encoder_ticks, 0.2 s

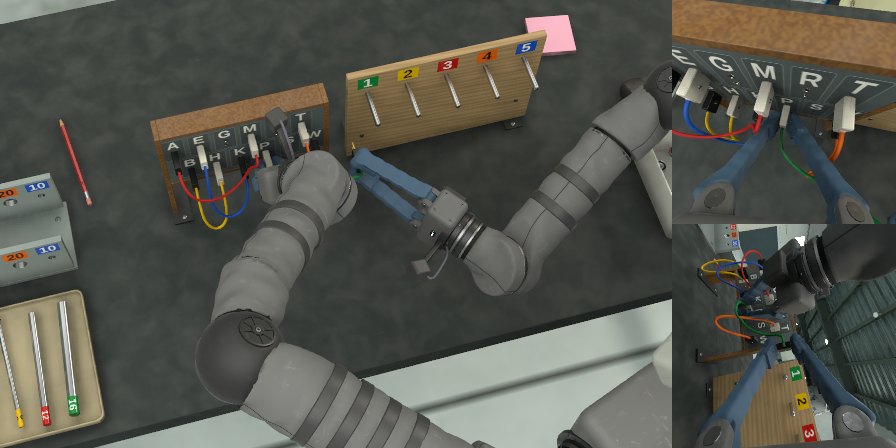R joints 81 15 -116 110 2 -101 -125, 595 79 187, 93 35 12, -11 -4 99, 21. L joints 110 32 -128 97 -134 51 -126, 701 173 117, 64 -6 -77, -25 -96 -13, 9. Camera -50 572 1585, 38 -26 -89, -56 -83 0
2965,2222,733,3305,2071,895,623,21,3297,2414,592,3154,527,2631,610,9

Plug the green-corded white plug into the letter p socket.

2966,2223,732,3303,2070,898,624,0,3292,2403,596,3133,531,2625,604,0
